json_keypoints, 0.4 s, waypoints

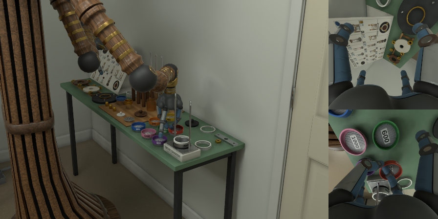R 539 -148 69, 0 0 -100, 72 -70 0, 0, tips 0 -9 178, 116 0 177, 0 7 177, -116 0 177. L 396 582 246, 39 42 -82, -23 -82 -53, 195, tips 0 110 179, 110 0 179, 0 -110 179, -110 0 179. Base. Camera -257 -1940 951, 37 85 -37, 92 -39 0
{"right": {"points": [538.9, -148.7, 189.4, 531.9, -141.4, 69.4, 546.2, -155.3, 69.4], "thumb": [0.0, -9.4, 178.2], "index": [116.1, 0.0, 176.8], "middle": [-0.5, 7.5, 177.5], "ring": [-115.5, 0.0, 176.6]}, "left": {"points": [349.0, 531.1, 344.2, 370.8, 493.6, 188.9, 420.2, 669.7, 302.7], "thumb": [0.0, 109.7, 178.8], "index": [109.8, 0.0, 178.8], "middle": [0.0, -109.8, 178.8], "ring": [-109.8, 0.0, 178.8]}, "base": [0.0, 0.0, 0.000]}

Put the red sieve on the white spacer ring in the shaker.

{"right": {"points": [539.2, -148.1, 191.5, 531.9, -140.7, 71.5, 546.5, -155.0, 71.4], "thumb": [0.0, 1.7, 171.4], "index": [115.7, 0.0, 177.0], "middle": [-0.4, -7.7, 168.0], "ring": [-115.1, 0.0, 176.8]}, "left": {"points": [348.8, 531.1, 344.1, 370.8, 493.7, 188.8, 420.1, 669.7, 302.8]}}
